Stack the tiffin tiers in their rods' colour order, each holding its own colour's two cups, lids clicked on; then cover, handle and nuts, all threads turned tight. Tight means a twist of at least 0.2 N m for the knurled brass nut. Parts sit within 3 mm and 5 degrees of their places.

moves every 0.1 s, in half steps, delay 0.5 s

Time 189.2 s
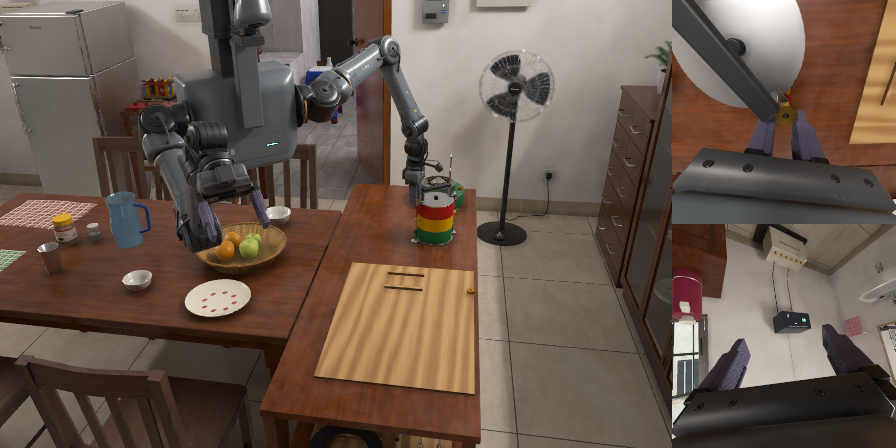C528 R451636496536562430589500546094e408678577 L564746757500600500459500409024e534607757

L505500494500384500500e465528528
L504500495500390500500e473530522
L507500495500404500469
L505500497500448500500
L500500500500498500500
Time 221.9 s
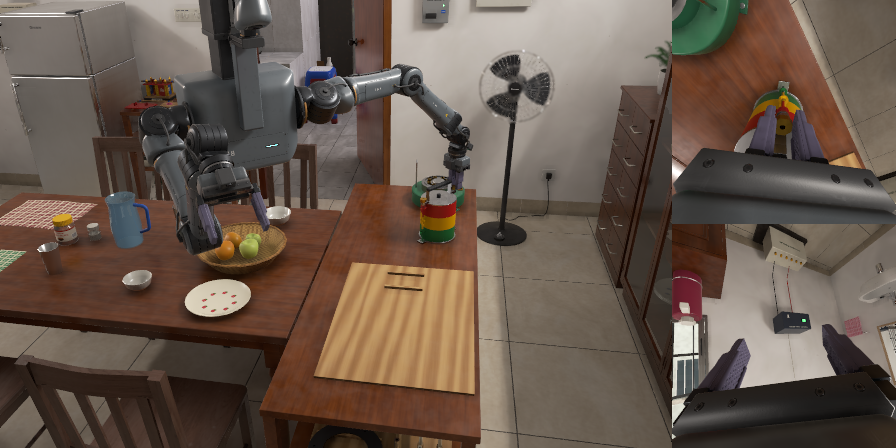C528 R451638496536562430589500546094e408679578 L607743782502600501560500420029e552627743

R500504500 L500500500498498503500
R500510500e500510500 Le498504503
R500518500e501518498 Le496500505
R500522500e501524498 L500498500e495498503
R500524500e501526498 Le495500503
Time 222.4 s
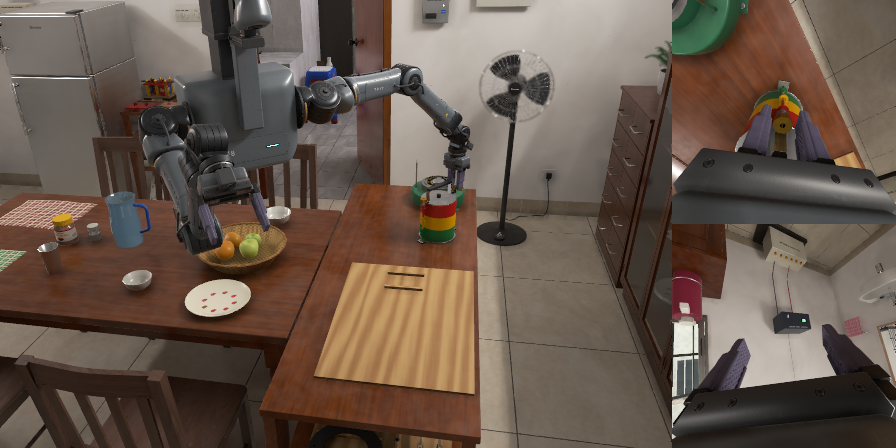C528 R451638496536562430589500546094e408679578 L607743782501600501560500420033e552627743

R500528500e500528500 Le495502503
R500528500e500528500 Le495502503
R500526500e500526500 Le495504503
R500522500e500522500 L500502500e496504502
R500516500e500516500 Le497504500
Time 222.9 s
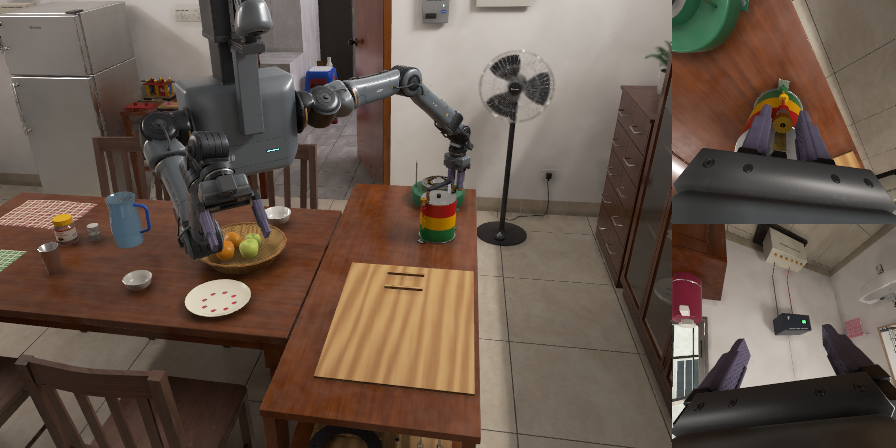C528 R451642496536562430589500546094e408683578 L607743782500600500561500421033e551628743

R500508500e500510500
hold
hold
hold
hold
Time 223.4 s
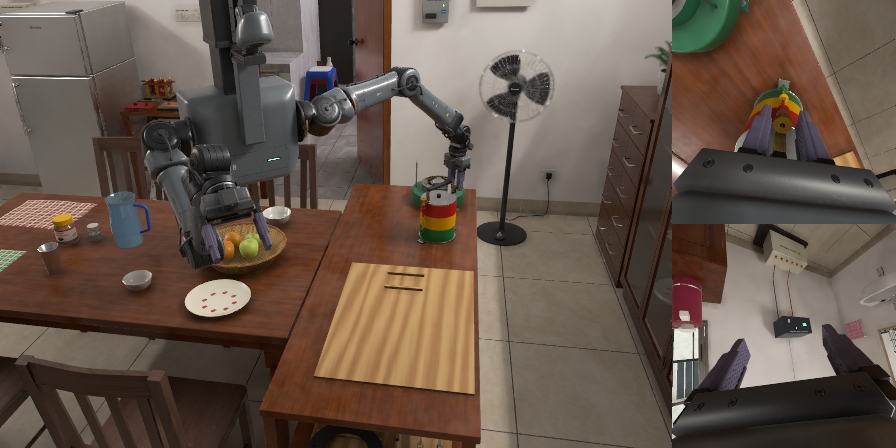C528 R451649496536562430589500546094e408690578 L607743782500600500561500421033e550629744

L500500500498494499497
L499500502498482499500
L496502505500448500500
L493506505502414501500
L492510504500398500500
L493512502500404500470
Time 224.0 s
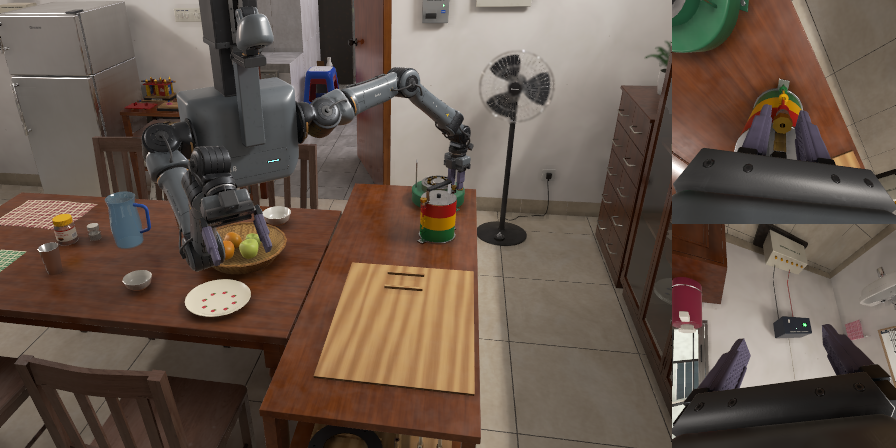C528 R451650496536562430589500546094e408691578 L607743782500600500561500421033e549629744

L496508502500446500500
L500506500502498501500
L503506500502550501500
L507506498500586500500
L508506496501606498500
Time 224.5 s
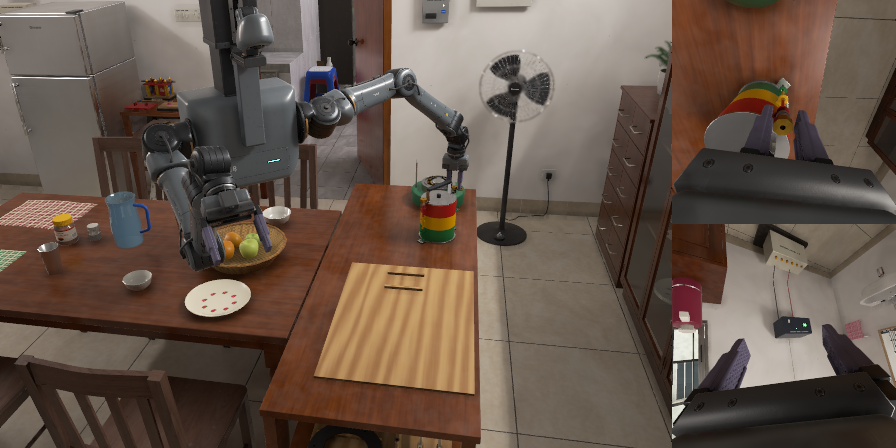C528 R451650496536562430589500546094e408691578 L605745782501600500597499476025e547631747

L508506493501618498500
L506506492500620500500
L505506491500620500500
L503506490501614498500
L502506491498600499510
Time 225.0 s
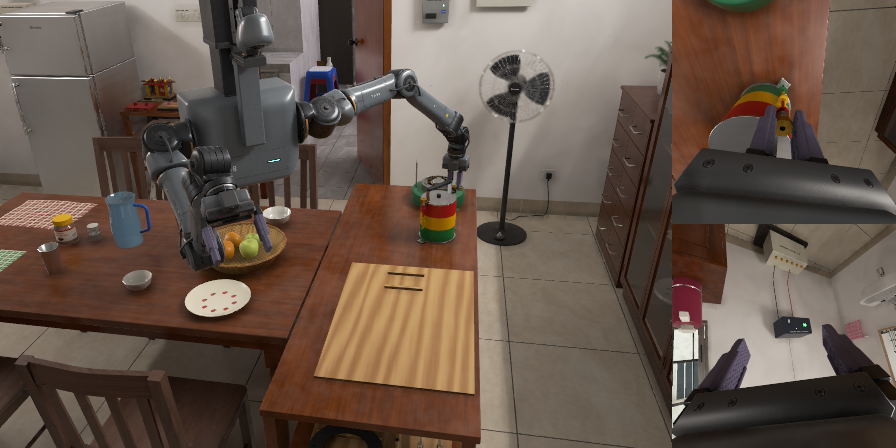C528 R451650496536562430589500546094e408691578 L606745782500600500586500450023e548631747

L501506496500556500508
L501504498501506498500
L500504503501456498500
L501504506500418500500
L499504507500396500500
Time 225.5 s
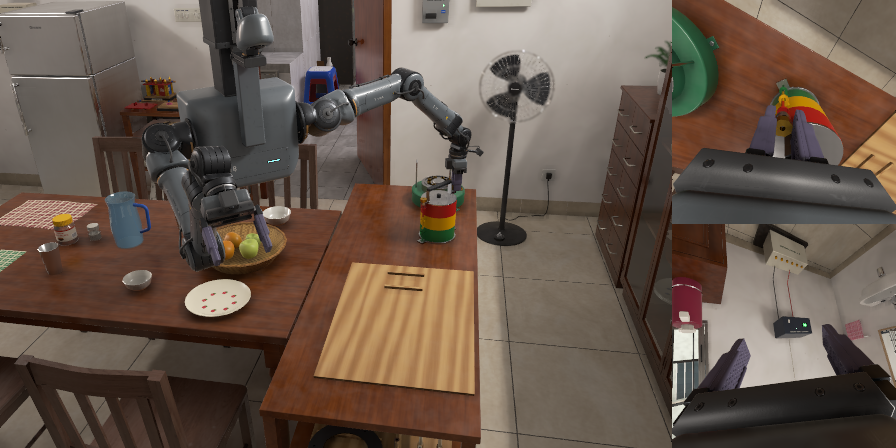C528 R451650496536562430589500546094e408691578 L607745780500600500499500400023e552630741

L497504508501388498500
L495504506501384498500
L492502507500384500500
L492500507500390500500
L492500504500404500469
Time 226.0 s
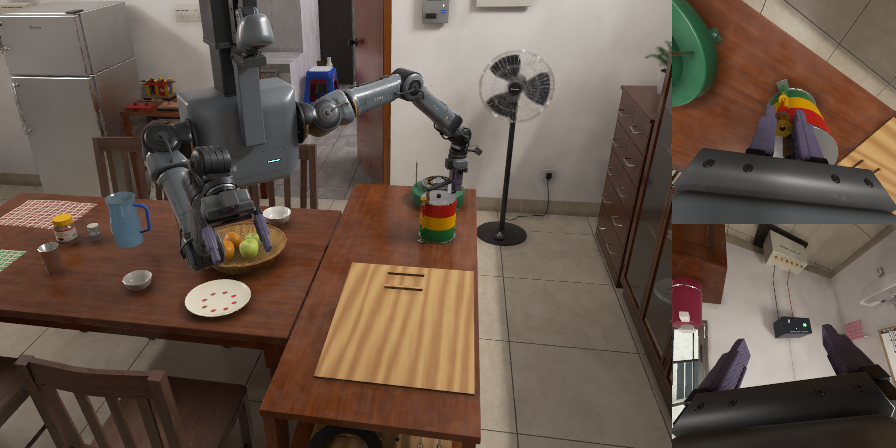C528 R451650496536562430589500546094e408691578 L607745781500600500527500404023e552630741

L494500501500448500500
L500500500500500500500
L504500498500550500500
L507500498500586500500
L507500495500606500500
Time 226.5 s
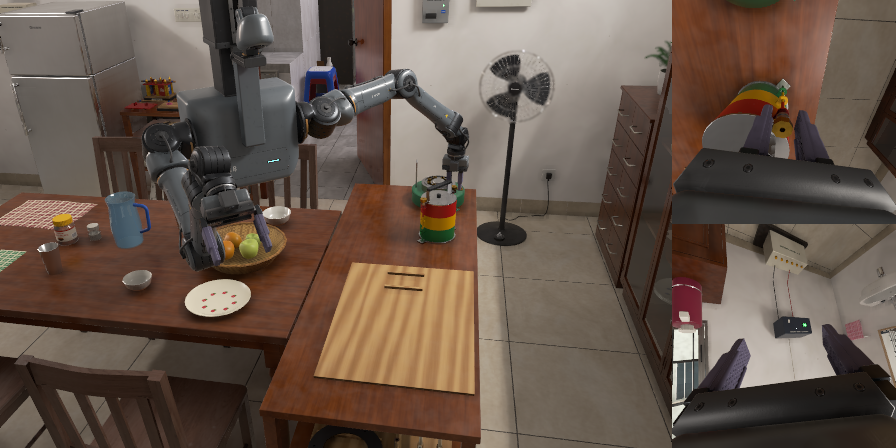C528 R451650496536562430589500546094e408691578 L605745783501600500597499477025e548631747

L508500493500614500500
L506500492500616500500
L505500491500614500500
L502500491500608500500
L500500490500596500510
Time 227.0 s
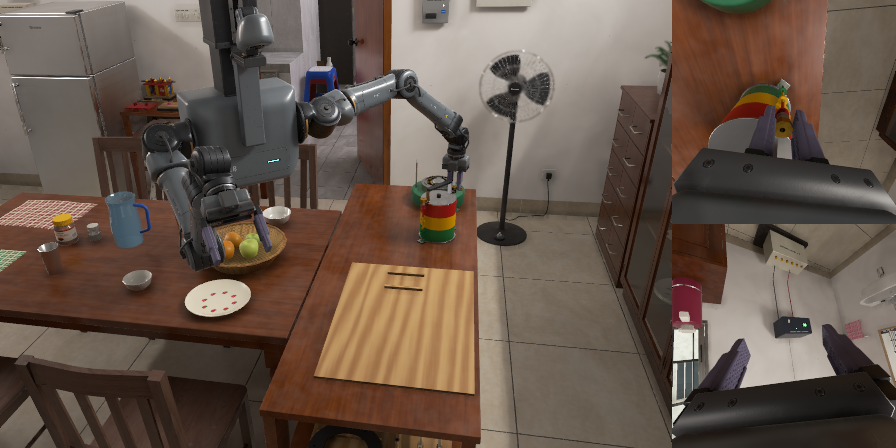C528 R451650496536562430589500546094e408691578 L606745782501600500585499448024e548631746

L499500494500552500507
L500500500500502500500
L500500503500452500500
L501500506500414500500
L498500509500394500500e483502525
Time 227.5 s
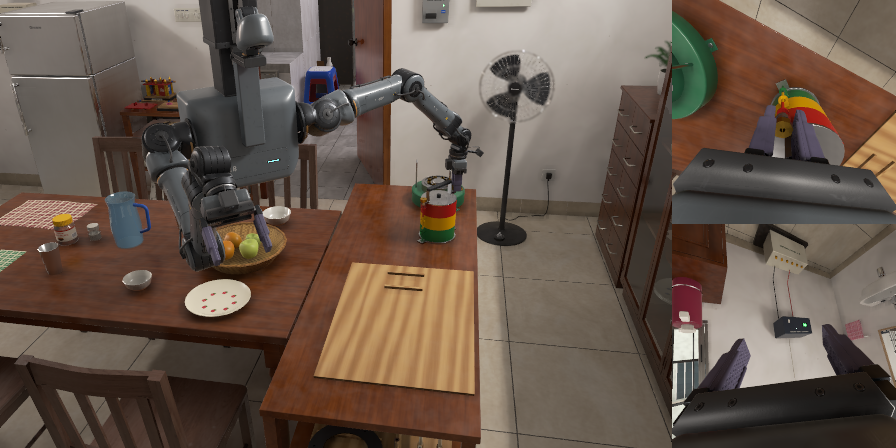C528 R451650496535562430589500546094e408691578 L607745780500600500497500400024e552631740

L495500509500386500500
L494500508500384500500
L494500508500386500500
L492500507500390500500
L492500504500402500500
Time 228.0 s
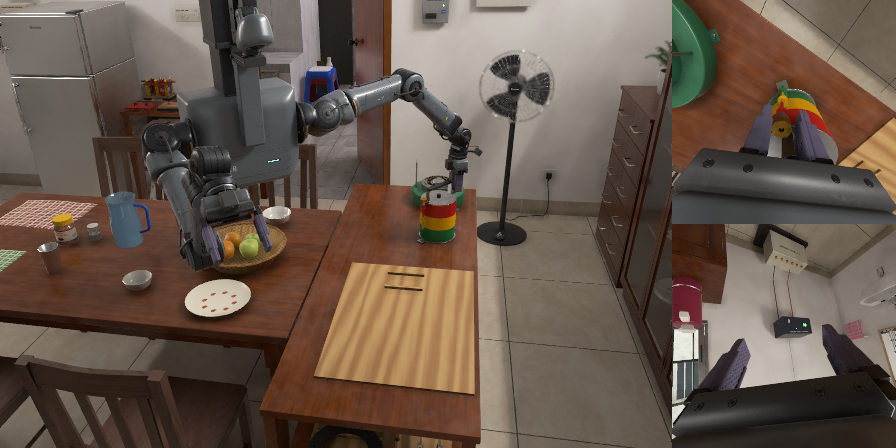C528 R451650496536562430589500546094e408691578 L607745781500600500527500404031e552631740

L494500501502442501500
hold
L500500500500498500500
hold
hold
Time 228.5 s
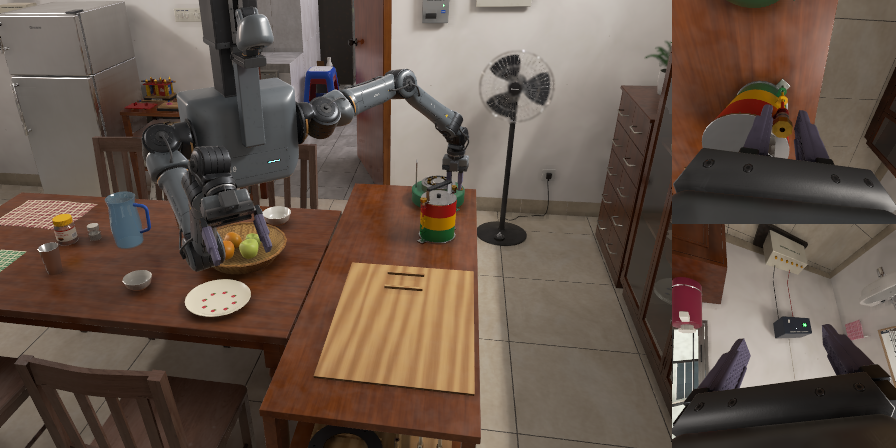C528 R451650496536562430589500546094e408691577 L605745783501600500597499477031e547631747

L500500500500508500469
L503500500500520500500
L504500498500552500500
L507500498500584500500
L508500496500604500500
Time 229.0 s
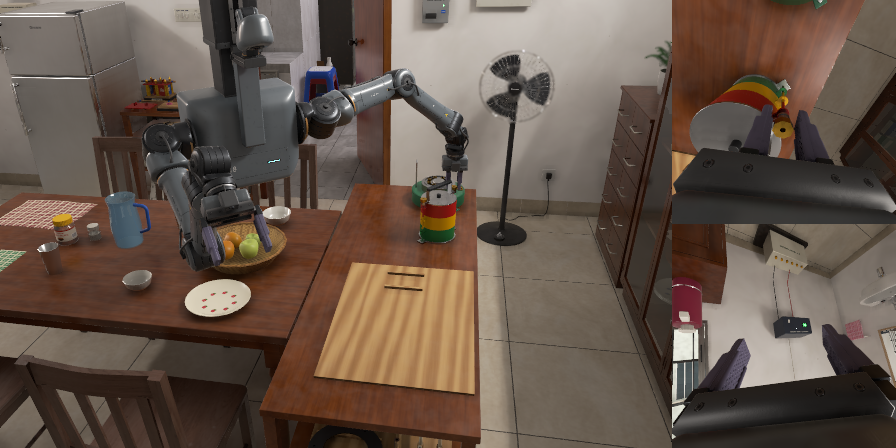C528 R451650496536562430589500546094e408691577 L605745783501600500600499494031e546632748

L508500493500614500500
L506500492500616500500
L505500491500616500500
L502500491500610500500
L501500493500596500510
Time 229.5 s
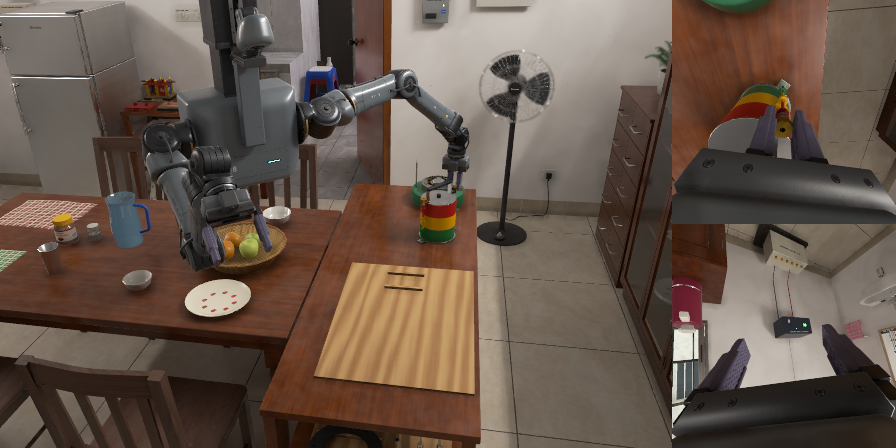C528 R451650496536562430589500546094e408691577 L606745782501600500586500448023e548631746

L499500494500552500508
L500500500500502500500
L500500503500452500500
L499500507500414500500
L497500510500394500500
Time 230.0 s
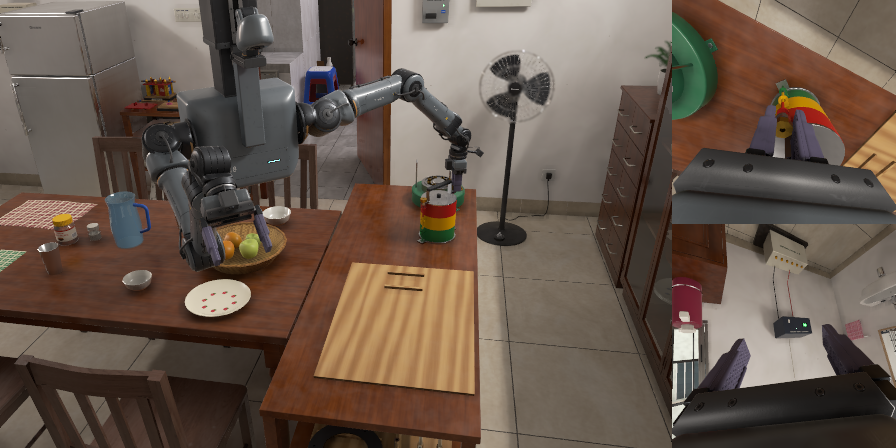C528 R451650496535562430589500546094e408691577 L607745780500600500496500400023e552631740

L497500510500386500500
L495498509500384500500
L492500507502384501500
L492500504502390501500
L493500502500404500469
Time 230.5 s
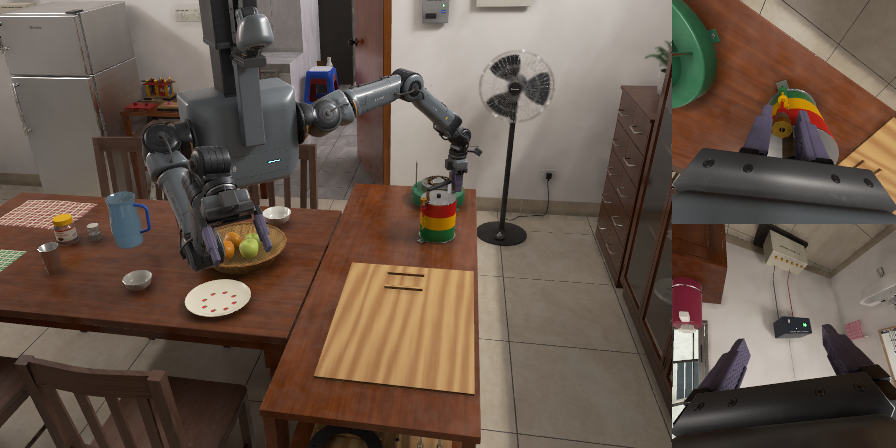C528 R451650496536562430589500546094e408691577 L607746781500600499526499404031e552631741

L496500502500448500500
L500500500500498500500
L504500498500548500500
L507500498500586500500
L507500495500606500500
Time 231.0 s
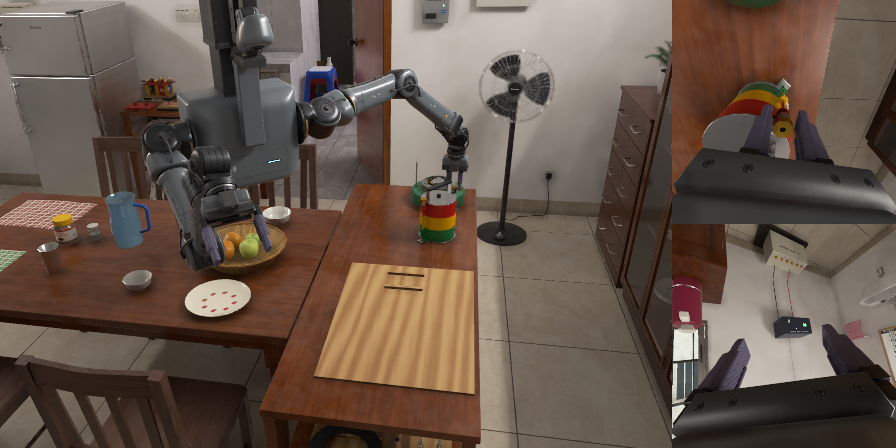C528 R451650496536562430589500546094e408691578 L605745783501600500597500476031e548631746

L508500493500614500500
L506500492500616500500
L505500491500616500500
L502500491500610500500e511498483
L499500492500596500510e507496488
